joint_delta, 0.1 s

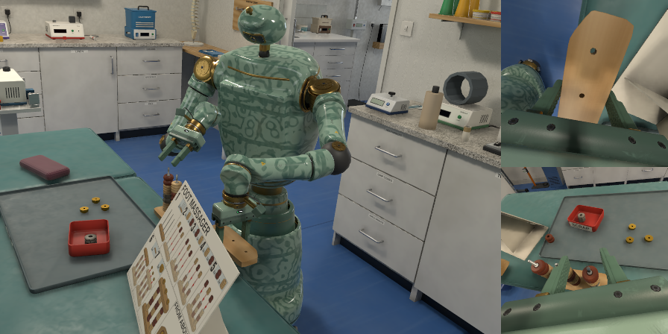R joints 36 15 -54 138 33 -139 -78, 468 -95 897, 82 -6 -58, -6 -100 2, 50. L joints 78 38 -71 77 105 -108 -40, 590 260 790, 0 0 -100, 93 -36 0, 68. Torso joints 236. Base. Camera 1511 901 1463, -78 -51 -37, -57 82 8

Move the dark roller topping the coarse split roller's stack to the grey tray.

R500502499500499502500500 L501500500501500499501495 B500500500
